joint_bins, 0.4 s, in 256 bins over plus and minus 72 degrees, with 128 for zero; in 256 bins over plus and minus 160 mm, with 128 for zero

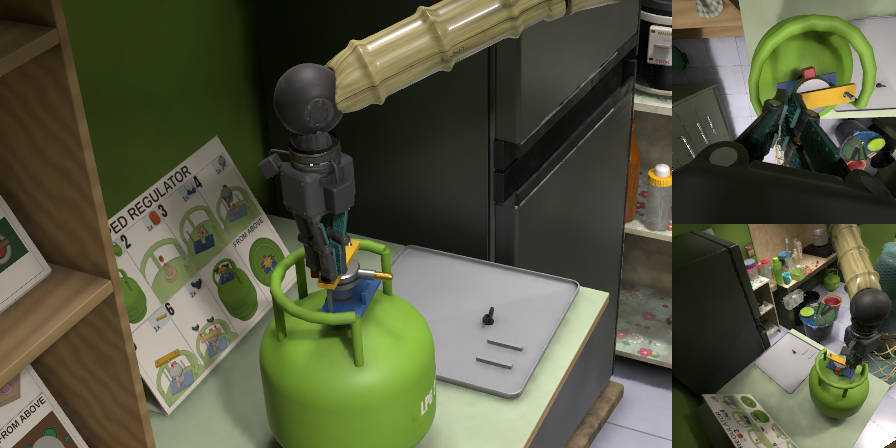R joints 145 4 42 83 154 74 64, 740 74 356, -1 0 -100, -36 -93 0, 4. Torso joints 492. Camera 131 1133 1167, 41 -74 -53, -89 -45 -7

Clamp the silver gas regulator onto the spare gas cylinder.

133 121 118 128 140 125 166 98 128
